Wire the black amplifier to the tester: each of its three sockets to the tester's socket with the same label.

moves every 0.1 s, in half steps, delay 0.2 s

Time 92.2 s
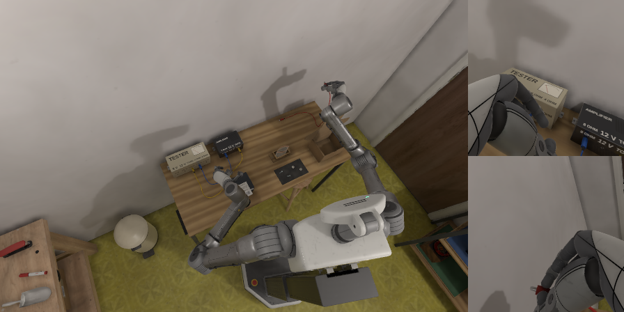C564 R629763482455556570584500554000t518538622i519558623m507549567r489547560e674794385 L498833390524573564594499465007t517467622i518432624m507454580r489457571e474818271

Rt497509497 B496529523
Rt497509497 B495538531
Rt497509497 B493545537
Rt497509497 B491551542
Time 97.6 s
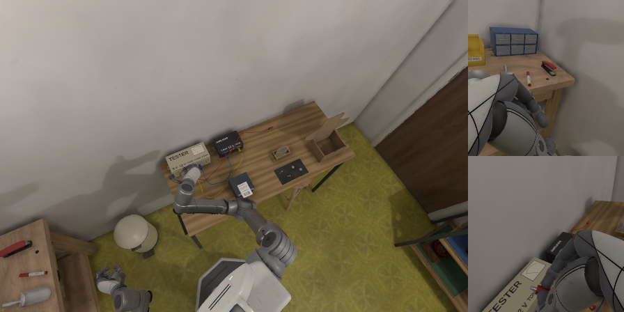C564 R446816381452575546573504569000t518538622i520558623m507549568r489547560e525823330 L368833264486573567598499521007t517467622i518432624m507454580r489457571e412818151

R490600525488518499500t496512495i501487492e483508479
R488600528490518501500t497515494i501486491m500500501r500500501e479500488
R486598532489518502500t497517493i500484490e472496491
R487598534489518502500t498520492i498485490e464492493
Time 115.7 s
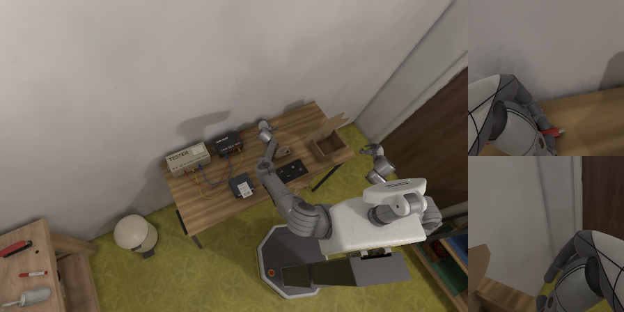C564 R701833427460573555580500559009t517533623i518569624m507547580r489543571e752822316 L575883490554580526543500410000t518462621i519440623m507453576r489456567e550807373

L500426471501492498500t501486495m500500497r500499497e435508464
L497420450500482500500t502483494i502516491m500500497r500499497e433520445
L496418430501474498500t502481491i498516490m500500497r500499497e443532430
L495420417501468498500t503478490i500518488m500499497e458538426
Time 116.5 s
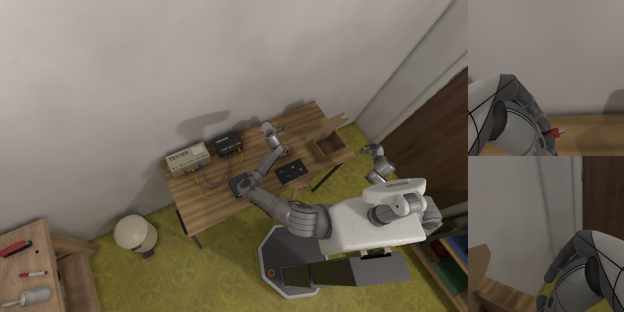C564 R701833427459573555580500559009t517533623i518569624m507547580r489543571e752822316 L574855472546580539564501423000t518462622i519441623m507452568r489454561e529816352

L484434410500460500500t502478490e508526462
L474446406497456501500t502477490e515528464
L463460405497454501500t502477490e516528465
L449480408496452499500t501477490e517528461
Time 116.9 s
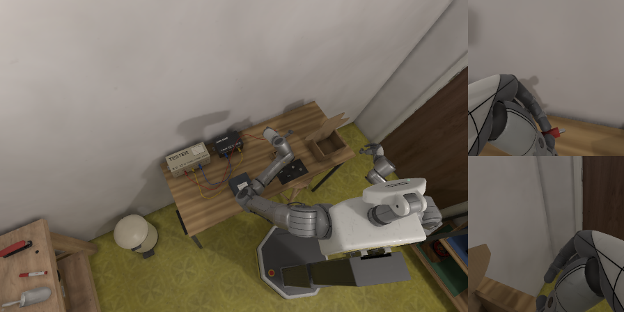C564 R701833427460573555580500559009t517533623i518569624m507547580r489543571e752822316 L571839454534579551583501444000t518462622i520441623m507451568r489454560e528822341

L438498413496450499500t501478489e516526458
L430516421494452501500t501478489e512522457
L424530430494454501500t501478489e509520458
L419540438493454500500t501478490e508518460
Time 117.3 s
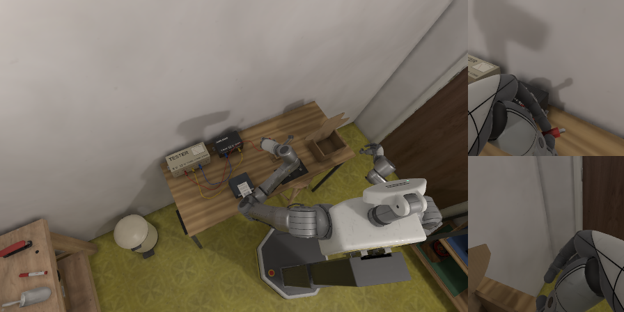C564 R701833427459573555580500559009t517533623i518569624m507547580r489543571e752822316 L560834435515580559597499476000t518462622i520441623m507451567r489454560e531828332

L418548447494456498500t501478490e507514464
L415554465495458497500t501478490e508510474
L411558481494458494500t501478490e508506488
L412562506495464489500t500477490e507500507
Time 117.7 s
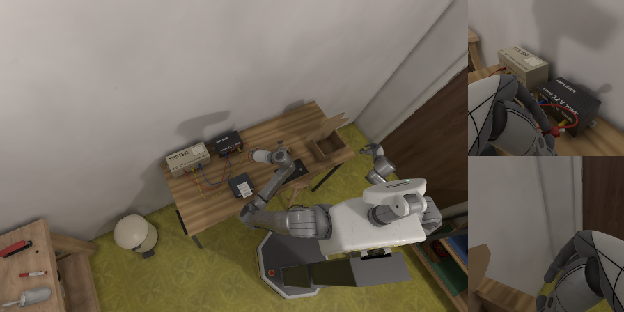C564 R701833427460573555580500559009t517533623i518569624m507547580r489543571e752822317 L542842421497582558600498508000t518462622i520441623m507451567r489454560e532832322

L418566525496470488500t500477490e507498522
L427566533499474487500t500478489e506496531
L440564535501480488500t500478489e507494533
L458562530500488493500t500477489e507494529
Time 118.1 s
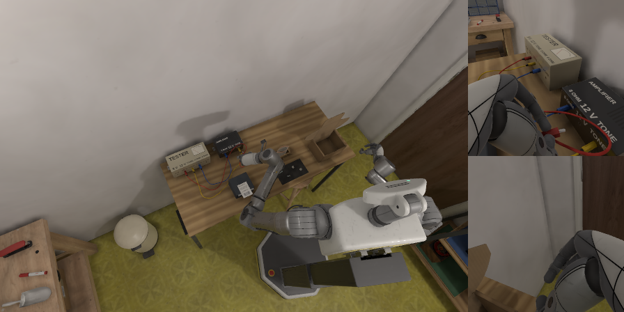C564 R701833427460573555580500559009t517533623i518569624m507547580r489543571e752822317 L523855422488584553594492534000t518461622i520441623m507451567r489454560e533832322

L473558523499494497500t500477490e507496522
L484548516501498498500t503477490i504520487e506498516
L493536510t503477490
L498520503500500500500t503477490
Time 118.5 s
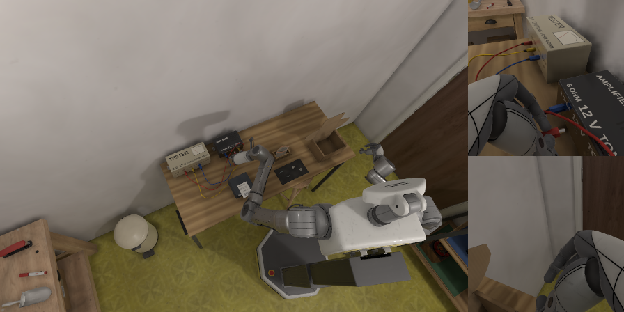C564 R701833427460573555580500559009t517533623i518569624m507547580r489543571e752822316 L513869429488585551589487544000t518462622i520441623m507451567r489454560e534831327

Lt502479491i504518489
Lt502484494i503513493
L501498498t501489496i502509495r500499499
Lt501489496r500499500
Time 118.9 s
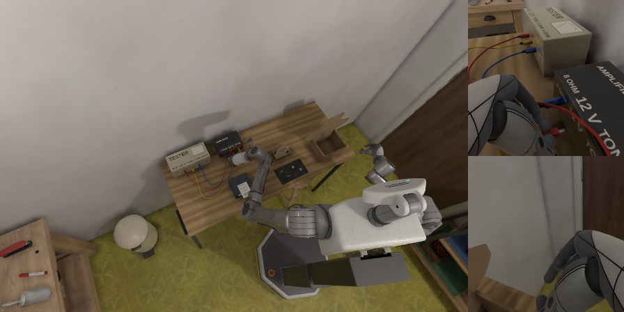C564 R701833427460573555580500559009t517533623i518569624m507547580r489543571e752822316 L512874430488585551589486544000t518462622i519442623m507452567r489454560e535831328

Lt501489496
Lt501489496
hold
hold
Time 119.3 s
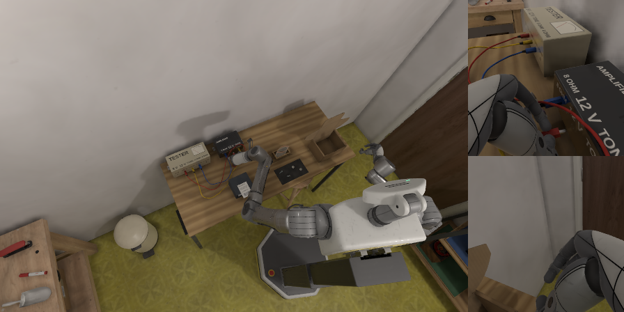C564 R701833427460573555580500559009t517533623i518569624m507547580r489543571e752822316 L512874430488585551589486544000t518462623i520441623m507451567r489453560e535831328

L497498501498498499500
L496496502493496496500
L496496507489494495500
L494496508489492495500
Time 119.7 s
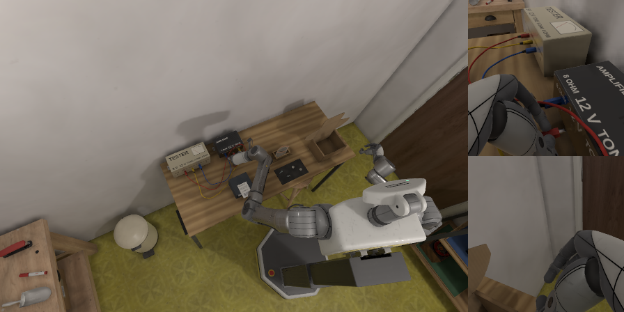C564 R701833427460573555580500559009t517533623i518569624m507547580r489543571e752822316 L512874430488585550588486545000t518462623i520441623m507451567r489453560e535831329

L493496507491492496500
L494496506495496497500
L496496507
L494498508
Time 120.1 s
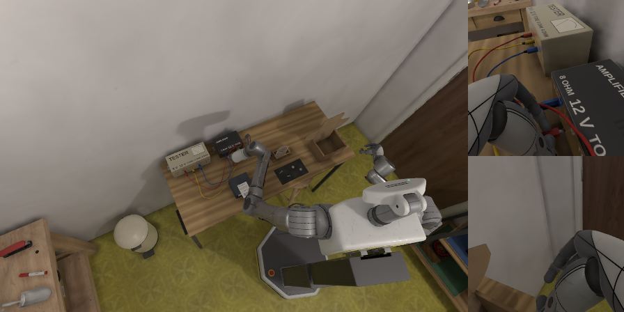C564 R701833427460573555580500559009t517533623i518569624m507547580r489543571e752822316 L511874432488589543585487550000t518462623i520441623m507451567r489453560e537830335

L494498508
L494498508t501488496i501511495r500501500
Lt501486494i502513493
L495500504500500500500t502483493i503515492
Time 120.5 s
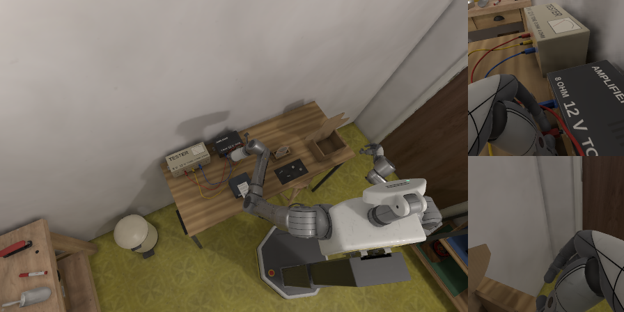C564 R701833427460573555580500559009t517533623i518569624m507547580r489543571e752822316 L510874434489590543585486550000t518462623i520441623m507451567r489453560e537829337

L496500502t502481492i504517490
Lt502479490i504519488
Lt503476489i505521486
Lt503475488i505522485
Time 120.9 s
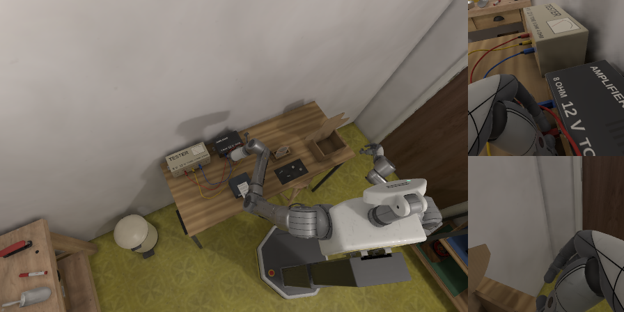C564 R701833427460573555580500559009t517533623i518569624m507547580r489543571e752822316 L510874434489590543585486550000t518462623i519441623m507452567r489454560e537828338

L496498502500502500500t504466481i507530477
L495498504500506500500t505465480i508531475
L493500507500506500500t505464480
L491500510t505465479
L488498514t505465479
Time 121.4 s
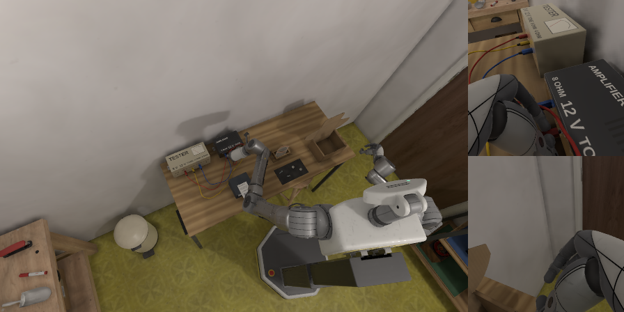C564 R701833427460573555580500559009t517533623i518569624m507547580r489543571e752822317 L510874434490590543587487548000t518461622i519441623m507452567r489454560e536828338

L488498514t505465479
L491496510t505465479
L493496507t505465479
L494496501t505465479
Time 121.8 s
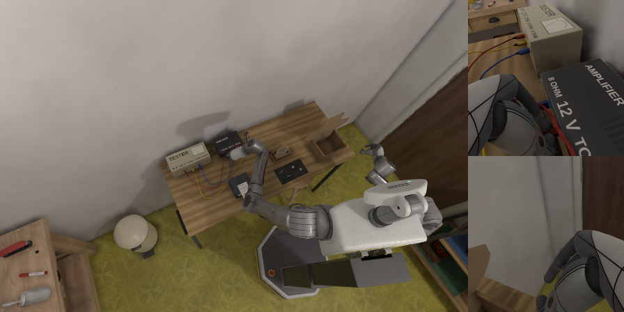C564 R702833427459573555580500559009t517533623i518569624m507547580r489543571e752822317 L509874435490590543587487548000t518461622i519441623m507452567r489454560e536828339

L497496498t505465479
L498496496t505465479
Lt505465479i508532474
Lt505465479
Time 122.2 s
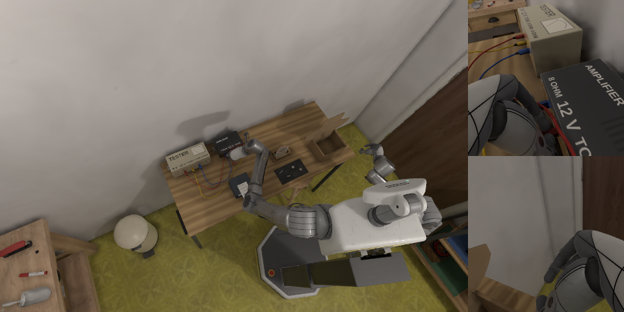C564 R701833427460573555580500559009t517533623i518569624m507547580r489543571e752822317 L509874435490590543587487548000t518461623i519441623m507452567r489454560e536828338

Lt505465479
Lt505465479
Lt504470483i507528479m500500502r500500502
Lt501486493i502512492m500501506r500501505
Lt499502499i499495499m500501507r500503508
Lt499506499i499491500m499501510r500501506
Lt499507500i499489501r500501506
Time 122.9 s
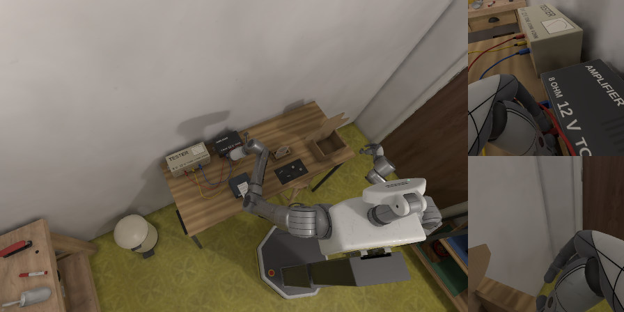C564 R701833427460573555580500559009t517533623i518569624m507547580r489543571e752822316 L509874435490590543587487548000t518461623i519441623m507452570r489454562e536828338

Li499493501r500501504
Lt500502501i500498501m500500502
Li499498501
Lt500499500
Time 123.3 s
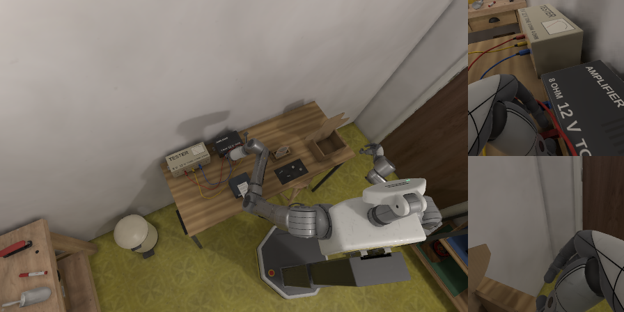C564 R701833427460573555580500559009t517533623i518569624m507547580r489543571e752822316 L509874435490590543587487548008t517467622i519433623m506453579r489456570e536828338

hold
L500490493
L505474486e490498491
L509456480
L512446475i500501500
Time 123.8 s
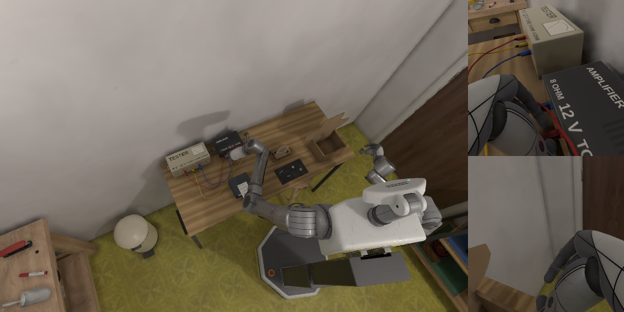C564 R701833427460573555580500559009t517533623i518569624m507547580r489543571e752822316 L509872434490590543587487548009t517467622i518431624m507453580r489457571e536828338

L512450475
L509458480
L505476489
L502492494
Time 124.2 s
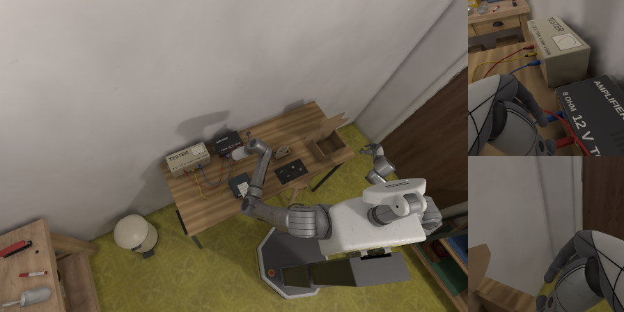C564 R701833427460573555580500559009t517533623i518569624m507547580r489543571e752822316 L512862430490590543587486548008t517467622i518431624m507453580r489457571e534829334

L501498498
hold
hold
L499498497
Rt500498500i500502500 L501496496502502501500t500502500i500498500
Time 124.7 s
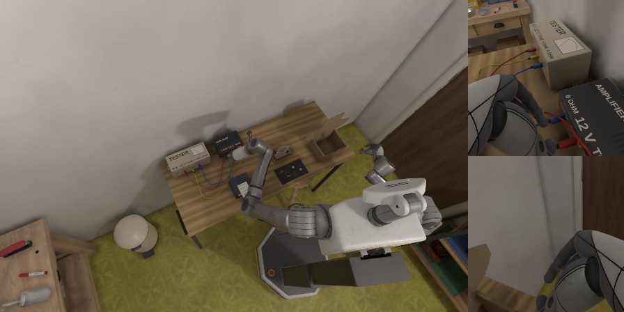C564 R701833427460573555580500559009t517533623i518569624m507547580r489543571e752822316 L512860429490590543587487548008t517467622i518431624m507453580r489457571e534829334

Rt499495500i499505500 L505488489502504501500t499506500i499494500
Rt499491500i499508500 L510478478502508501500t499509500i499491500
Rt498489500i498510500 L516464465503514502500t498511500i498490500e480504465
Rt498489501i499511501 L523452455507518504500t498511501i499490501e475504454
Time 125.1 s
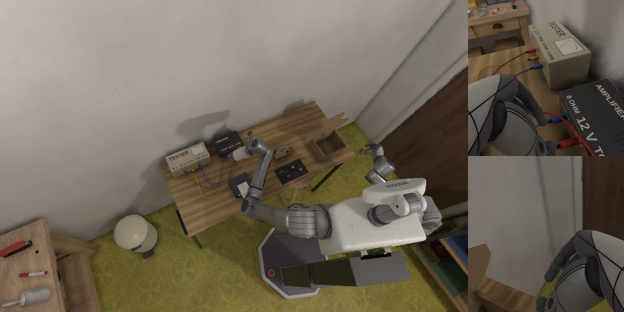C564 R701833427460573555580500559014t516530623i518572624m507547580r489543571e752822316 L513859428491589544588487546014t516471622i518428624m507453580r489457571e534829333

Rt498489505i499511505 L527444449507520504500t498511505i500490505e476504450
Rt499493504i500508505 L527442446506522506500t498508505i500492505e477502451
L530440445506522506500e477500451
L529442447506522506500e478496454
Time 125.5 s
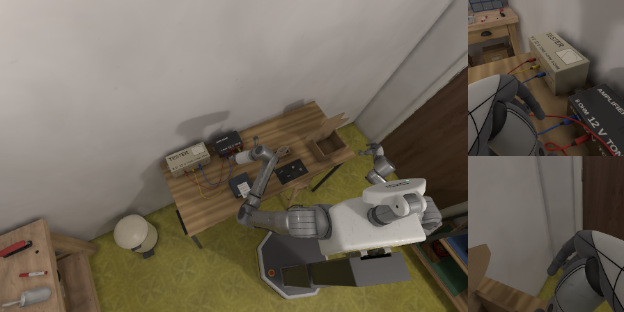C564 R701833427460573555580500559035t514516626i516586627m507547580r489543571e752822316 L518848418494587549594488533034t514484625i516414627m507453580r489457571e529830323

L525446452507520504500e481496461
Rt500499501 L521454458505516503500e482496469
L517468468503512502500
Rt500499501 L511478481502508501500
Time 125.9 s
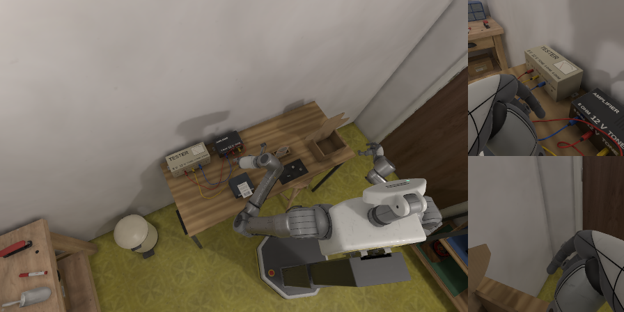C564 R701833427460573555580500559037t513514627i516589629m507547580r489543571e752822316 L524836408498585553598491518038t513487628i516411629m507453580r489457571e525830313

L504490491
L502496497500502500500
hold
hold
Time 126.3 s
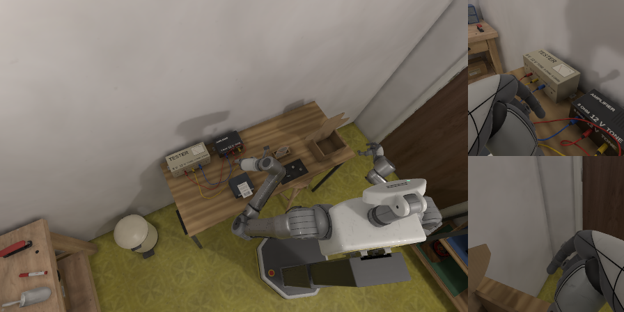C564 R701833427460573555580500559038t513513628i516589629m507547580r489543571e752822317 L526833404500584554599492513038t513487628i516411629m507453580r489457571e523829309

hold
hold
hold
hold
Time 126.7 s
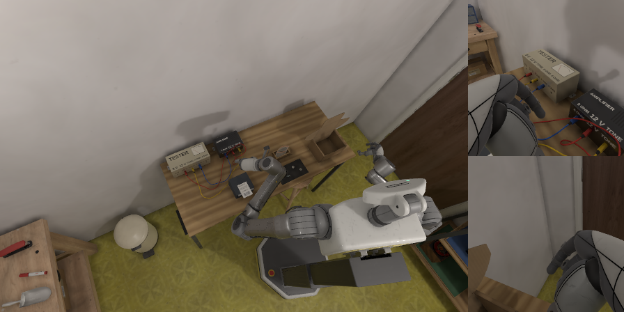C564 R701833427460573555580500559038t513513628i516589629m507547580r489543571e752822317 L527833404500584554599492513038t513487628i516411629m507453580r489457571e523829309

hold
hold
hold
hold
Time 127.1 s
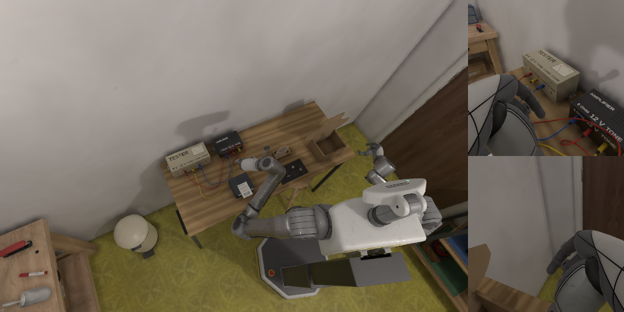C564 R701833427460573555580500559038t513513628i516589629m507547580r489543571e752822317 L526833405500584554599492513038t513487628i516411629m507453580r489457571e523829309

done
